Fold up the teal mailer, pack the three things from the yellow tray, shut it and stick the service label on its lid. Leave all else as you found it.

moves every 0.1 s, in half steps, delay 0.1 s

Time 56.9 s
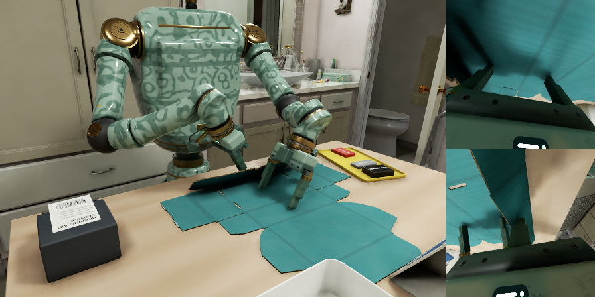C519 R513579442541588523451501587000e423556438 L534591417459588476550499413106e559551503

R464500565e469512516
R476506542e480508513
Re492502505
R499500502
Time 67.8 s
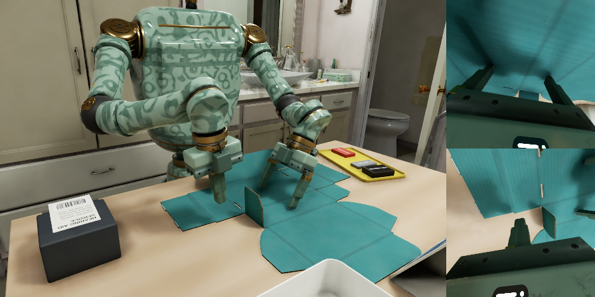C519 R493581393512599506586487550000e424540423 L534591417459588476550499413106e559551503

R379530509494500513500
R392538515492500516500e414510524
R411540518492500516500e435512525
R445540513494500513500e463512522
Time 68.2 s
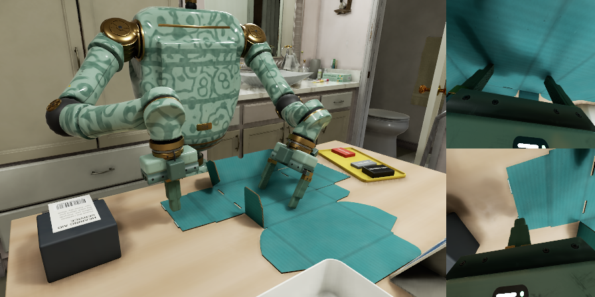C519 R470588395502600500586498550000e405542427 L534591417459588476550499413106e559551503

R475536506497500508500
R494528501
R502522501
hold
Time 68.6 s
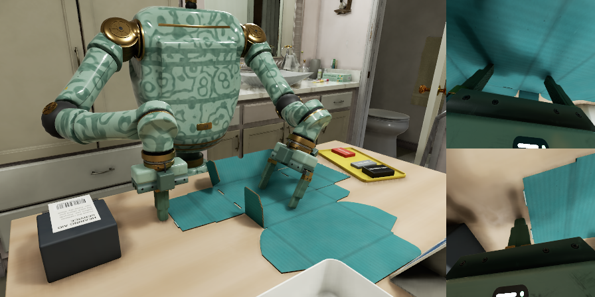C519 R467594396499600499586502550000e404544430 L534591417459588476550499413106e559551503

hold
R507502511501494498500
R513500520502490497500
R513500517
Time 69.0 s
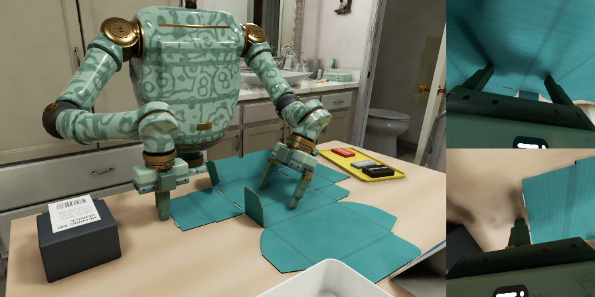C519 R468594398500600499584500554000e404544430 L534591417459588476550499413106e559551503

R506500506499498497500
R502498504486498489500
R503496502471500479500
R505492503463504472500
